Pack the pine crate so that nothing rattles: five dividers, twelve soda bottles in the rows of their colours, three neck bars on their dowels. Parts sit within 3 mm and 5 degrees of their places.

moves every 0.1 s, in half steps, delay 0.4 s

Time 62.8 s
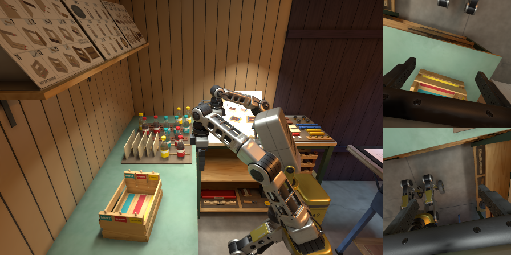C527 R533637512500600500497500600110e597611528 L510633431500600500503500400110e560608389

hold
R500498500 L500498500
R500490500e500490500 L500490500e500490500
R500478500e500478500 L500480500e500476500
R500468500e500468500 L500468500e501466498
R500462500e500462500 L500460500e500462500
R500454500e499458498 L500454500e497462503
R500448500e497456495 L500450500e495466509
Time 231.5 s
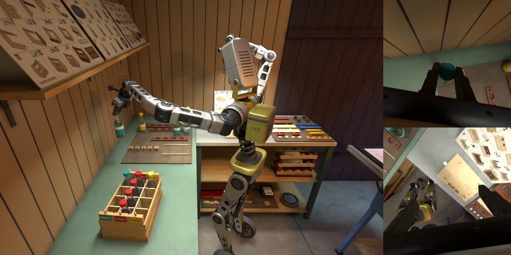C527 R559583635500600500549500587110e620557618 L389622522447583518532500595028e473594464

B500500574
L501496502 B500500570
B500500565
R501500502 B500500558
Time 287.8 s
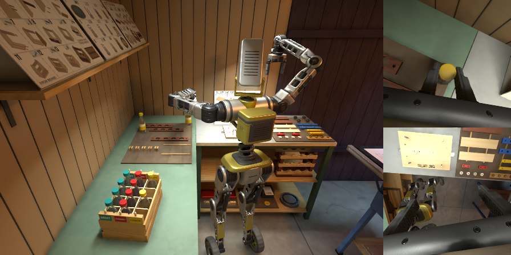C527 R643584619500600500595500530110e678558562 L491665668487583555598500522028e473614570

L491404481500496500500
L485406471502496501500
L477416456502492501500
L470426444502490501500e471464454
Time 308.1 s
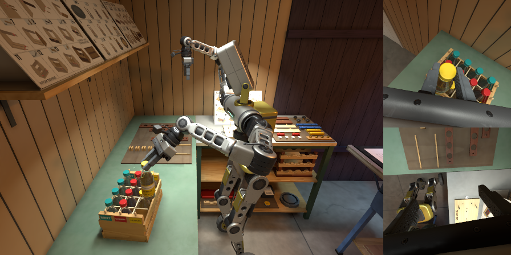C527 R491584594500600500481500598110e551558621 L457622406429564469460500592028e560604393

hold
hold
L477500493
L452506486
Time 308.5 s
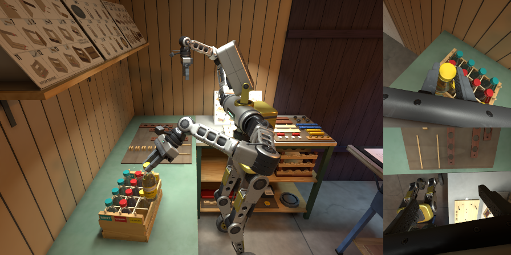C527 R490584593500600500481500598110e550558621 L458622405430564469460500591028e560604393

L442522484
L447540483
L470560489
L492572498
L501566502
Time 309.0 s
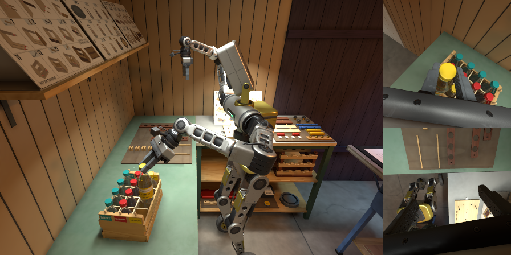C527 R490584593500600500481500598110e550558621 L449625403430564469460500591028e554604394

L502556501
L502556501e505512497
L502564501e498516499
L502574501e496522501
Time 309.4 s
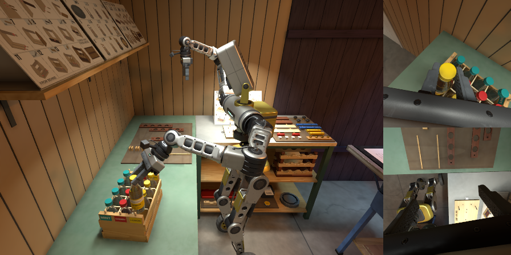C527 R490584593500600500481500598110e550558621 L445639401429563469460500591028e552609395

L501580502e496522501
L501566502
L502546501
L502530499
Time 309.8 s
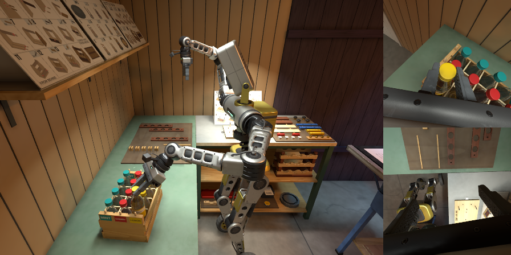C527 R490584593500600500481500598110e550558621 L445652401429563468459500591028e552613394

L500516500
L499506502
hold
hold
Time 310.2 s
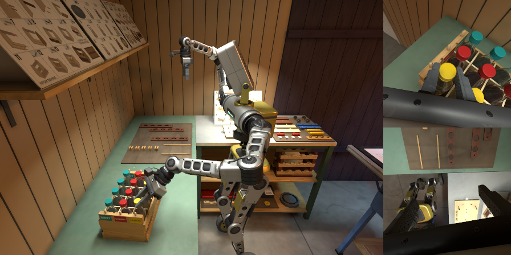C527 R490584593500600500481500598110e550558621 L445665401429564469460500591028e551617395

hold
L500504500502500501510
L500504500502500501509
hold
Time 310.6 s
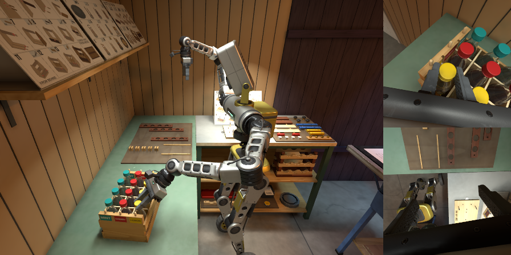C527 R490584593500600500481500598110e550558621 L445666401429563468459501591028e551617395

hold
hold
hold
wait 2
L500484500
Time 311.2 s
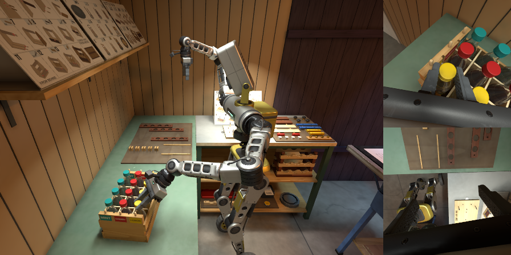C527 R490584593500600500481500598110e550558621 L445666401429563469459500591035e551617395

L500456500
L500440515501498496500
L499440541507492491500
L497456570510488486538
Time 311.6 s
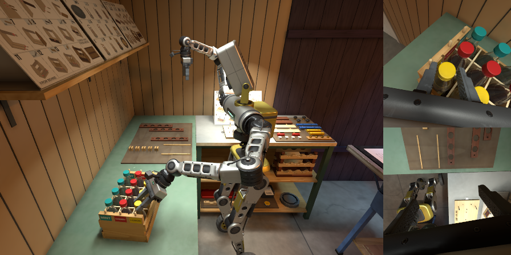C527 R490584593500600500481500598110e550558621 L445666402429563469460500591037e551617395

L496484595513484483500e434478535
L495502605514480481500e422480548
L497506607514480479500e419484558
L496506609514480479500e424488564
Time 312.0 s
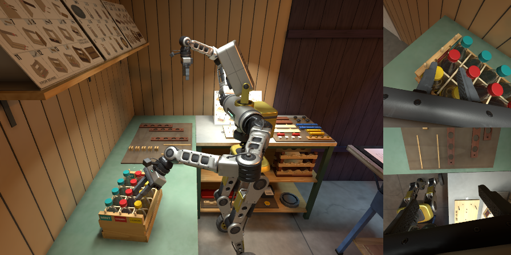C527 R490584593500600500481500598110e550558621 L445654410435569468455498589048e546612397

L496504609516480480500
L498506610516480480500
L495504611516480480500
L496504609516482480500
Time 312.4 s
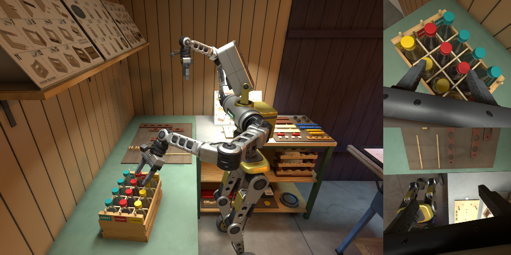C527 R490584593500600500481500598110e550558621 L444654434451581468441497581075e529608409

L497504605514482481500
L499504591511484482500
L499502570510488488500
L499502541506492493500
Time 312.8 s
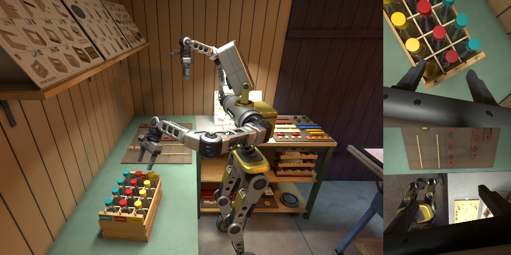C527 R490584593500600500481500598110e550558621 L443655458469591473429497571075e515608427

L499500516
hold
hold
hold
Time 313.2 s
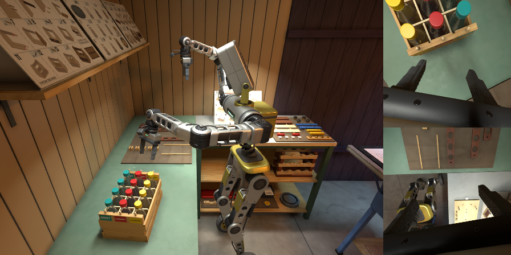C527 R490584593500600500481500598110e550558621 L443656475482595477422500563075e509608441

hold
B500500499
B500500494
B500500486
B500500475
R501500502 L499500502 B500500465
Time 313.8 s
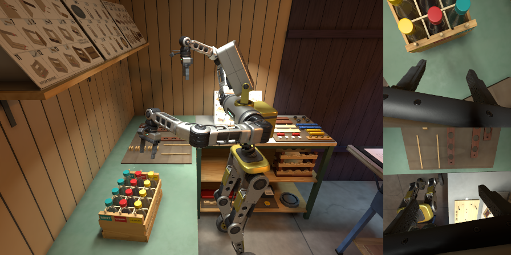C527 R490584593500600500481500598110e550558621 L443656475481595477422500563075e509608442

B500500456
L499500502 B500500447
L499500502 B500500440
B500500434
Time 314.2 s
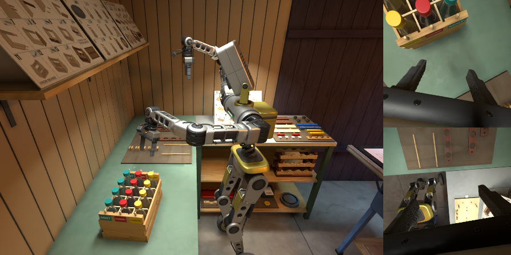C527 R496584600500600500488500599110e557558623 L440656485480595478427500568075e503608447

R502500501 L499500502500502500500 B500500429
R502500501 B500500425
B500500423
B500500422
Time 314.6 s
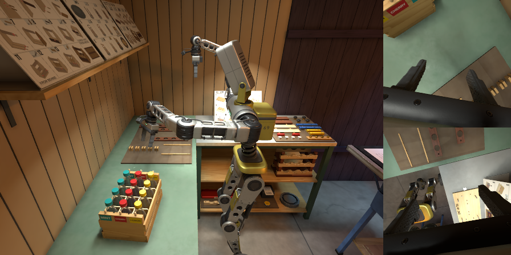C527 R511584614500600500506500600110e576558626 L436656511476595482441500581075e491608463

B500500423
B500500425
B500500429
B500500433
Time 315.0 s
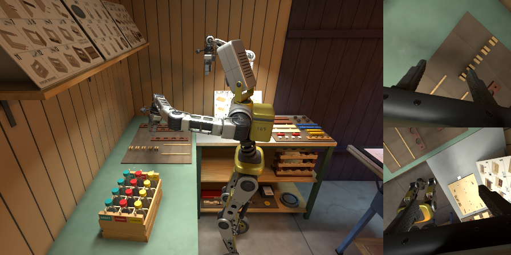C527 R536584628500600500529500596110e602558624 L437656546473595488462500593075e480608486

B500500439
L501500498 B500500447
B500500455
R498500499 B500500463
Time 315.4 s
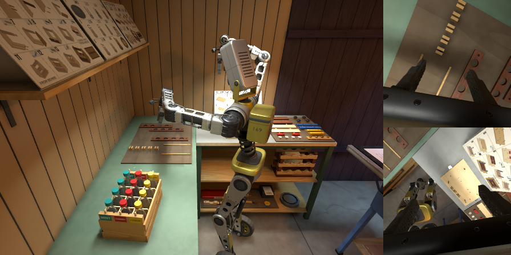C527 R561584635500600500550500587110e624558617 L447656577471595495484500599075e475608509

B500500473
L498500499 B500500484
R496500499 L497500497 B500500494
hold
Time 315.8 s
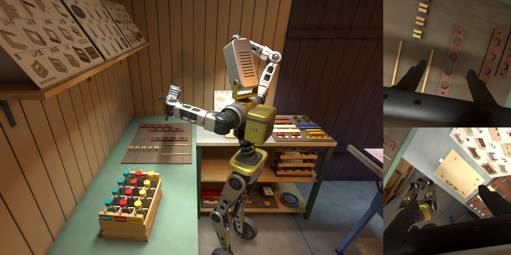C527 R578584637500600500562500579110e637558609 L457656596470595499498500600075e474608525

hold
hold
L502500501500498500500
hold
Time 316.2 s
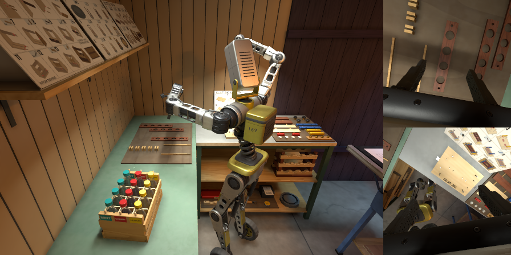C527 R581584637500600500564500577110e640558608 L458656599470595500501500600075e474608527

L500500500
hold
hold
L499522502
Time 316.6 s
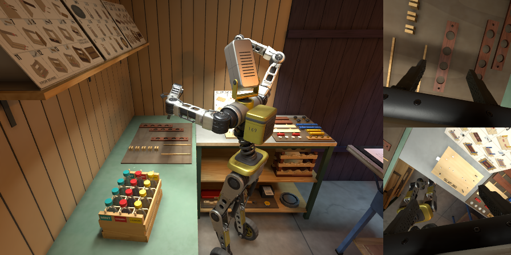C527 R580584637500600500564500577110e640558608 L458656599470595500500500600075e474608527

L497546503
L495568503
L495580503
L495586503
L497586503
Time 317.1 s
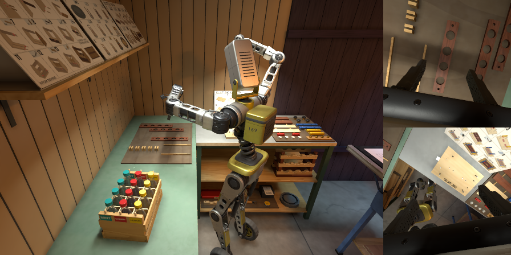C527 R581584637500600500564500577110e640558608 L458661600470595500500500600075e474611528

L499584502
L500576500
L498558499
L500540500
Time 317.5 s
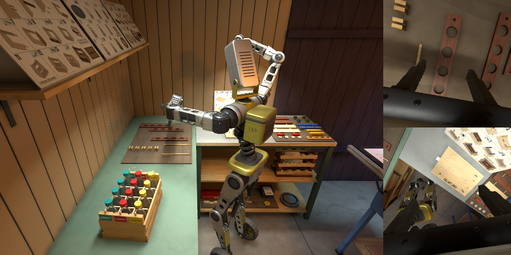C527 R580584637500600500564500577110e640558608 L457679600470595500500500600075e475620529

L500520500
hold
hold
hold
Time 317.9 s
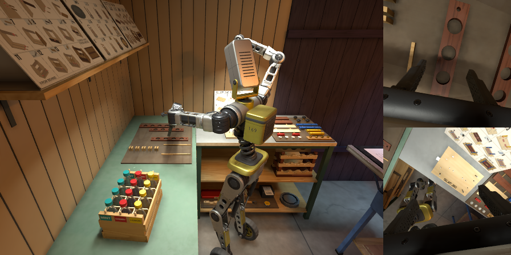C527 R580584637500600500564500577110e640558608 L457693600470595500500500600075e477627530

hold
L502526501500500500482
L502550501
L502554501
L500540500
L500522500
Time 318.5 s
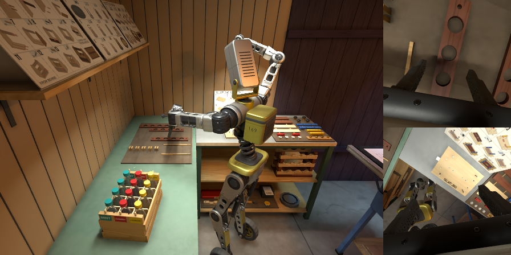C527 R581584637500600500564500577110e640558608 L457696600470595500500500600058e477628530

L500506500502502501500
hold
hold
L500502500500498500460
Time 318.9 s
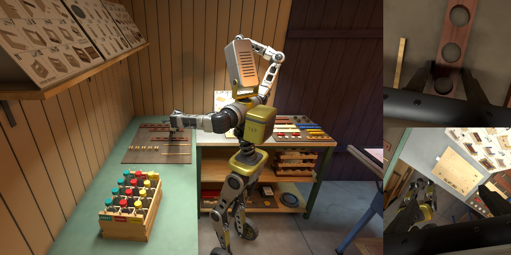C527 R580584637500600500564500577110e640558608 L457704600470595500500500600057e479633531

L500502500500500500460
L499500502500500500460
L499500502500500500490
L500496500500500500490
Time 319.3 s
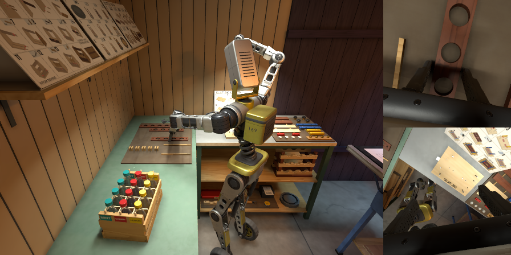C527 R581584637500600500564500577110e640558608 L457704600470595500500500600045e479633531

L500478500500500500490
L500452500
L500428500
L499412498
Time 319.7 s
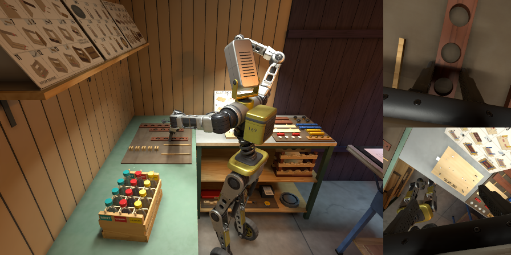C527 R580584637500600500564500577110e640558608 L457704600470595500501500600045e479633531

L497402495
L496400493500498500500
L494402490500496500500
L490404483500492500500
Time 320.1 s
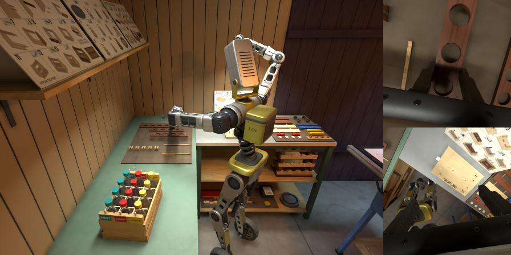C527 R580584637500600500564500577110e640558608 L457690600470595501501500600045e476625529

L482408468498490499500
L474420453499486498500
L464448436501478498500
L454476420500474500500
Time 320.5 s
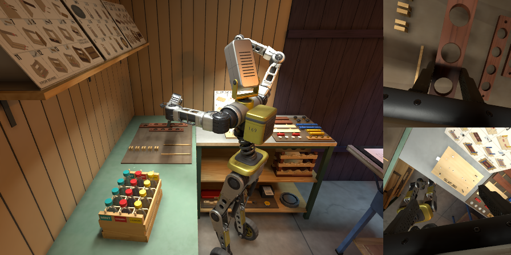C527 R581584637500600500564500577110e640558608 L456668598470595500497499600045e472614525

L450492411500472500500
L451498409498470499500
L452500412498470499500
L452500412500472500500
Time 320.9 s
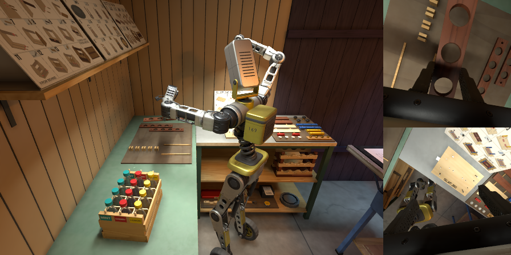C527 R581584637500600500564500577110e640558608 L448655584471595495482499598045e467609514

L450502411500472500500
L451502409498472499500
L452504412498472499500
L452508414500472500500
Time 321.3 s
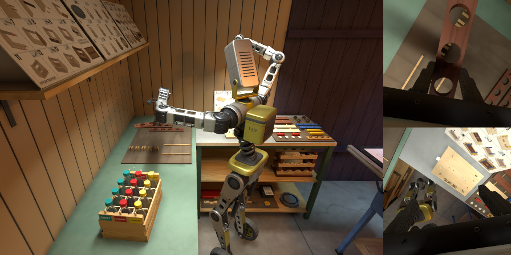C527 R581584637500600500564500577110e640558608 L437655564473596489461499592045e462609499

L453512416500472500500
L458512421500474500500e504498451
L468510439500480500500
L477506458500486500500
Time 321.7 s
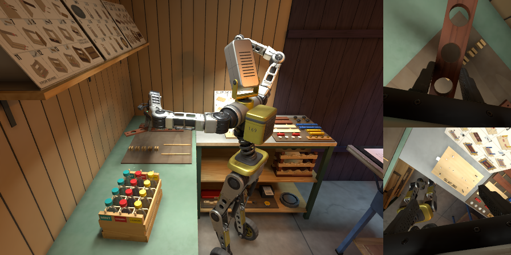C527 R581584637500600500564500577110e640558608 L426656544476596483442500581045e461611485

L488502478
L496500493498498501500
L500500500
L501500502500500500500
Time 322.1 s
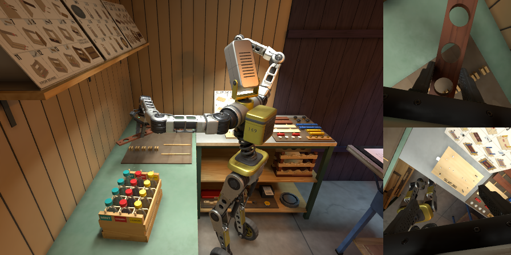C527 R580584637500600500564500577110e639558608 L419659530479596480429500571045e462611476

B500500501
B500500507
B500500517
B500500530
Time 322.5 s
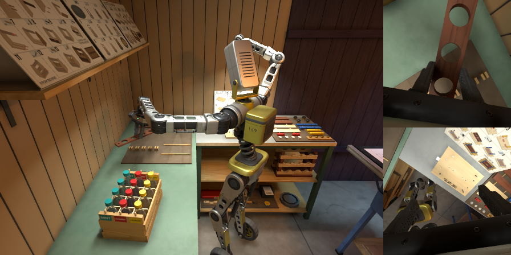C527 R580584637500600500564500577110e639558608 L418659529479595479429500570045e462611476

R498500499 L499500498 B500500542
L499500496 B500500552
R498500499 B500500560
B500500567
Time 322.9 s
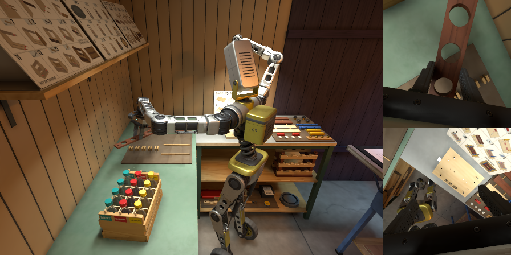C527 R575584637500600500560500580110e635558611 L418659521480595478425500567045e464611470

L501500498 B500500572
B500500574
B500500574
R500500500 B500500573
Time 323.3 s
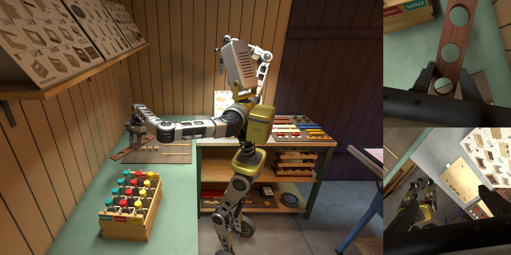C527 R553584634500600500545500589110e617558619 L421659491485596475415500552045e476611449

B500500569
B500500563
B500500555
L499498502 B500500545
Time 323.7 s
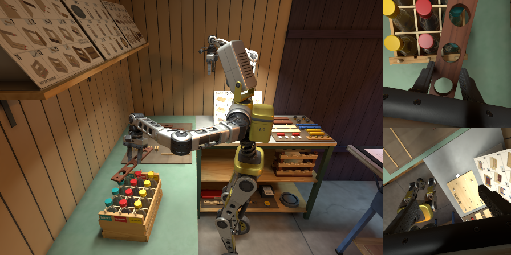C527 R525584623500600500520500598110e594558625 L434659451492596472404500528045e495611427

R502500501 B500500534
B500500522
L499500502 B500500510
R501500502 L499500504
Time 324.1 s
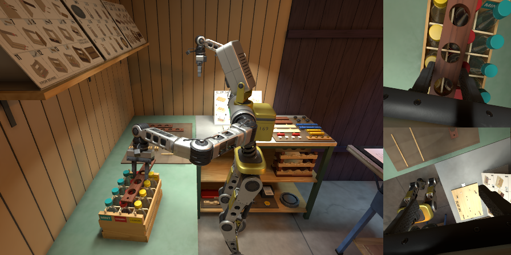C527 R511584614500600500506500600110e576558625 L446659430496596471401500514045e512611413

hold
hold
hold
L501510498
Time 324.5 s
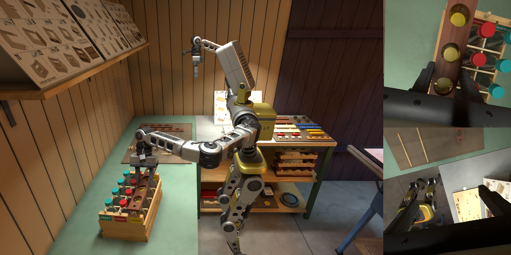C527 R507584611500600500502500600110e572558625 L450659425497596471401500510045e517611411

L499518498
L499520498
L500520500
L500520500
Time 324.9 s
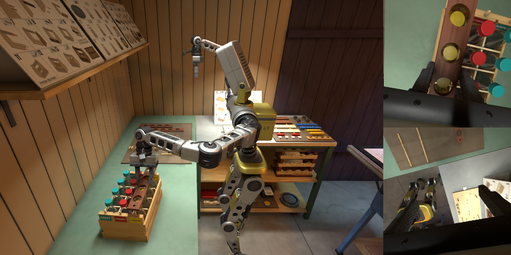C527 R507584611500600500502500600110e572558625 L449659425497596471401500510045e517611411

L500518500
L500520500
L500520500
L500520500
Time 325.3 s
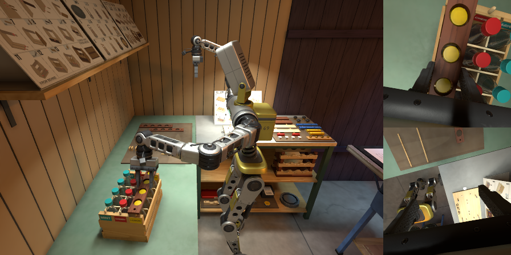C527 R507584611500600500502500600110e572558625 L449664425497596471400500510045e517613411

L500518500
L500512500
hold
hold
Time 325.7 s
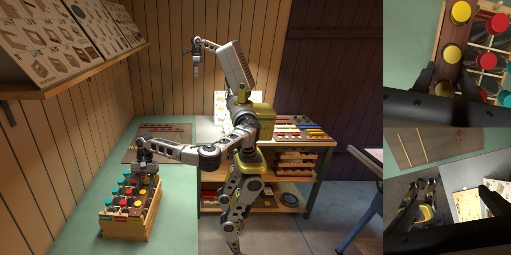C527 R507584611500600500502500600110e572558625 L449669425497596471400500510045e517615411

L502504501500500500510
L502504501500500500506
L500504500
hold
L500496500
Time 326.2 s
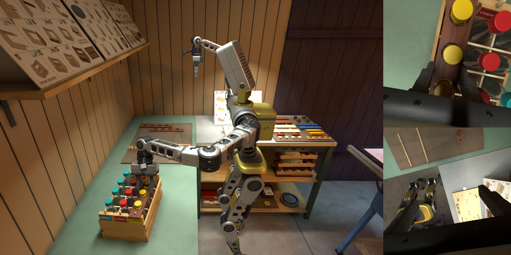C527 R507584611500600500502500600110e572558625 L449670425497595470400500510050e517615411

L500474500
L498450501
L491434504498502499500
L477430508494506500524
